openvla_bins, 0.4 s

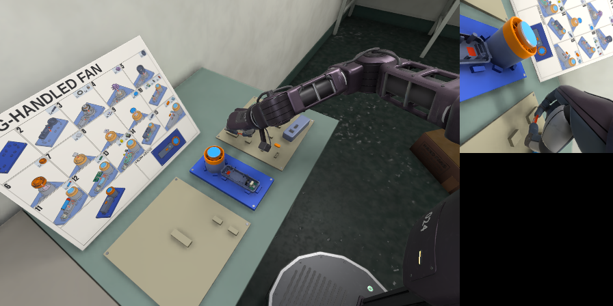R 31 -57 719, 13 29 95, -95 -23 20, 5, tips 15 27 90, 15 50 91, 6 38 53, -8 35 47, -18 35 43. Base. Camera 561, -2 -61 -79

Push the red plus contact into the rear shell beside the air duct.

127 128 128 114 156 178 0 128 128 128 128 128 128 128 128 128 128 128 128 128 128 128 128 128 128
